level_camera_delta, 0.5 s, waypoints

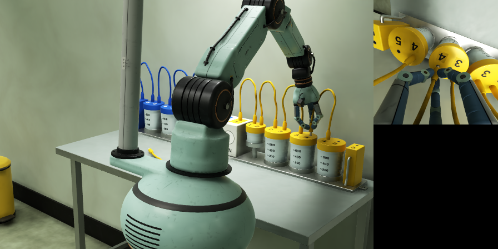R 440 498 1776, 23 97 3, -59 11 80, 8, tips 0 -12 144, 9 6 145, -11 6 145. Base. Camera 676, 0 27 96, 100 0 0

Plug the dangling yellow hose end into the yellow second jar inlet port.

R500506500500500500536t499532475i462477459m540475455 B500500500
